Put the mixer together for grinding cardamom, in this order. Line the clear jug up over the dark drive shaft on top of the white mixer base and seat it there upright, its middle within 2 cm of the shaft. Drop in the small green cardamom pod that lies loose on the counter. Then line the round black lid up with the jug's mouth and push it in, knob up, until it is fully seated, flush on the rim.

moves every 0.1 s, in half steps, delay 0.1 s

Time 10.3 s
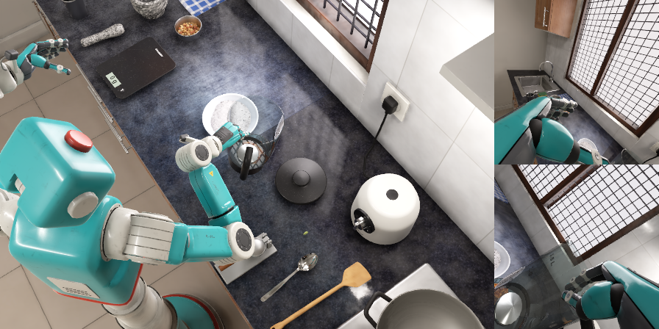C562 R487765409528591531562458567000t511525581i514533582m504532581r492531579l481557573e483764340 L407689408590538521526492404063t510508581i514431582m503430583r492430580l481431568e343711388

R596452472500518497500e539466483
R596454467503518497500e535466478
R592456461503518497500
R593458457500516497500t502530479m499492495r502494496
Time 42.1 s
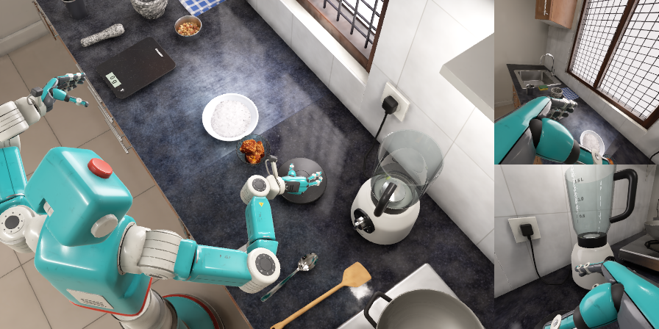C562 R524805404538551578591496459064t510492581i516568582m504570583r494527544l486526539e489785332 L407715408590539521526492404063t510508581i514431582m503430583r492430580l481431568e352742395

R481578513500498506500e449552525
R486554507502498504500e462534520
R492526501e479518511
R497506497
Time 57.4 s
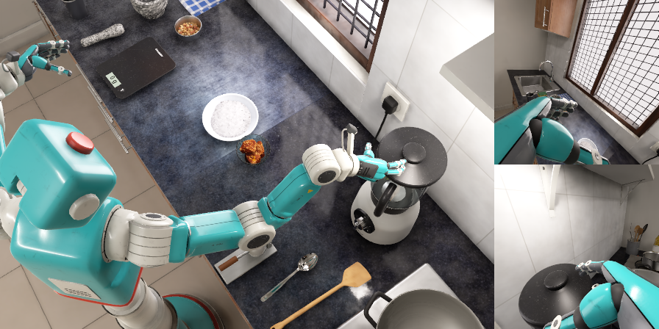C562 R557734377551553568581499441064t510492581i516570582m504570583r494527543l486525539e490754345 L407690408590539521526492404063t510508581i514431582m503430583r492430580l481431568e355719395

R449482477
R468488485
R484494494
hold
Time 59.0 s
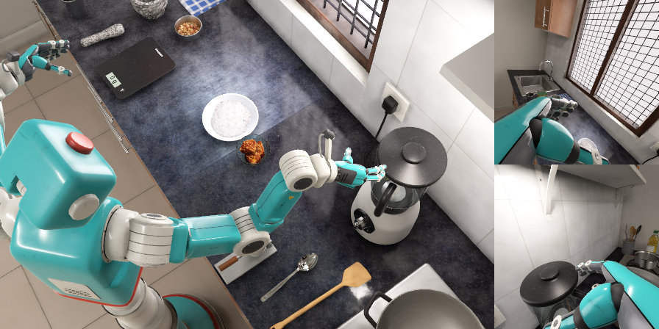C562 R550732373551553568581499441064t510492581i516570582m504570583r494527543l486525539e489757345 L407690408590538521526492404063t510508581i514431582m503430583r492430580l481431568e355719395

hold
hold
hold
hold
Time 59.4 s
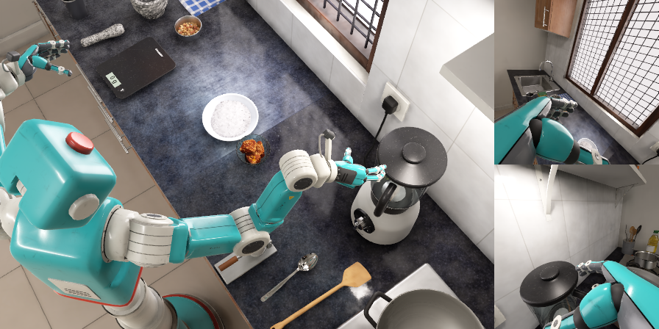C562 R550732373551553568581499441064t510492581i516570582m504570583r494527543l486525539e489757345 L407690408590538521526492404063t510508581i514431582m503430583r492430580l481431568e355719395

done
